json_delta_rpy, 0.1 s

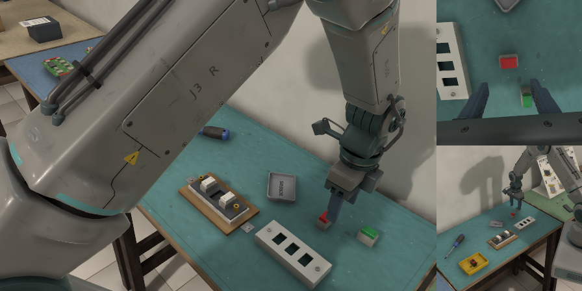R 517 -291 81, 1 -1 -100, 90 -44 1, 61. Base. Camera -13 -214 589, 75 26 -61, 34 -94 2

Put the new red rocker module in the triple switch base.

{"arm": {"position": {"x": 6.3, "y": 10.3, "z": -16.1}}}
